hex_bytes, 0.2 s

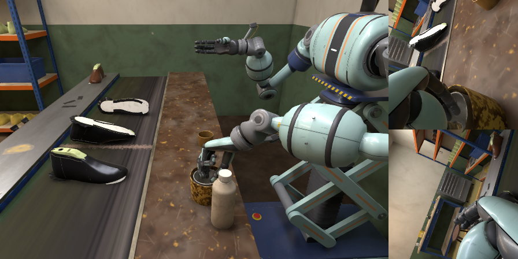R 53 133 1028, -73 -15 -66, -68 19 71, 96, tips 15 -12 123, 21 106 124, 4 106 125, -13 107 122. L 45 425 554, -31 91 -27, 68 1 -73, 9, tips 14 -39 124, 21 -63 125, 4 -63 125, -10 -43 56. Camera 1171, 0 45 89, 100 0 0

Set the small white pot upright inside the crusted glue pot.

800800800800800800000800800800800800800800800800800800800808835800800800800E7D800800800800800800800800800800800800
